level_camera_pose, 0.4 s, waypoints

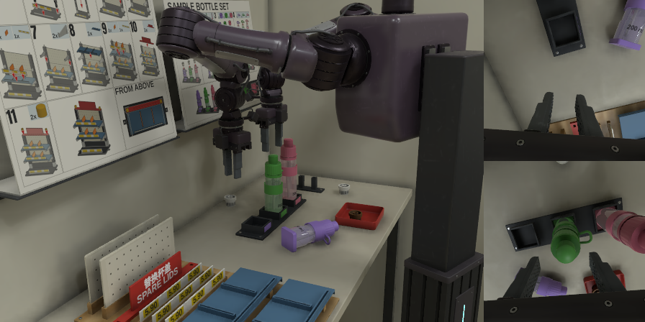R 83 393 1507, 0 100 0, 59 0 81, 64. L -36 423 1333, 0 100 0, 66 0 -75, 28. Base. Camera 632, -1 28 96, 100 3 0
R521598627500600500559500581064 L491606583500600500566500425028 B500500500

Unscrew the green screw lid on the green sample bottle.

R521616627500600500559500581064 L490607583500600500567500425028
